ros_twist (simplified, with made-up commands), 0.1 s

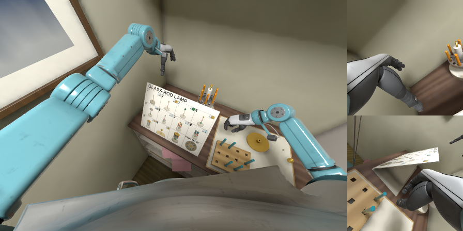R 342 -342 162, 4 -2 -100, 50 86 0, 8, tips 15 31 124, 15 64 126, 7 43 74. L 656 -57 355, 10 -11 -99, -80 58 -15, 96, tips 15 12 123, 21 -106 124, 4 -106 125. Base. Camera 99 -10 701, 57 -8 -82, -14 -99 0

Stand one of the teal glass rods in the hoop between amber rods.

right_twist: {linear: {x: -0.043, y: 0.027, z: -0.056}, angular: {x: 0.08, y: 0.08, z: -0.07}}
right_gripper: {position: 0.008}
right_thumb: {thumb_x: 0.000, thumb_y: 0.000, thumb_z: 0.000}
right_index: {index_x: 0.000, index_y: 0.000, index_z: 0.000}
right_middle: {middle_x: 0.000, middle_y: 0.000, middle_z: 0.000}
left_twist: {linear: {x: 0.000, y: 0.000, z: 0.000}, angular: {x: 0.00, y: 0.00, z: 0.00}}
left_gripper: {position: 0.096}
left_thumb: {thumb_x: 0.000, thumb_y: 0.000, thumb_z: 0.000}
left_index: {index_x: 0.000, index_y: 0.000, index_z: 0.000}
left_middle: {middle_x: 0.000, middle_y: 0.000, middle_z: 0.000}
cmd_vel: {linear: {x: 0.000, y: 0.000}, angular: {z: 0.00}}
